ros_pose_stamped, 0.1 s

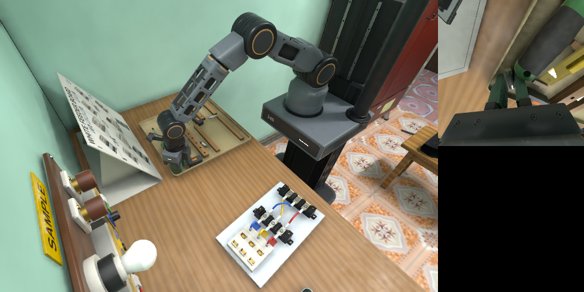R 591 -81 819, 0 0 -100, -78 -63 0, 16. Base. Camera 796 447 1484, -41 -56 -72, -81 58 0
pose: {position: {x: 0.5908, y: -0.0809, z: 0.8190}, orientation: {x: -0.902, y: 0.432, z: -0.001, w: 0.000}}
gripper: {position: 0.0162}
base: {forward: 0.0000, left: 0.0000, turn_left: 0.000}

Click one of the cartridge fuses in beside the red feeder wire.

pose: {position: {x: 0.5909, y: -0.0809, z: 0.8181}, orientation: {x: -0.902, y: 0.432, z: 0.003, w: -0.001}}
gripper: {position: 0.0102}
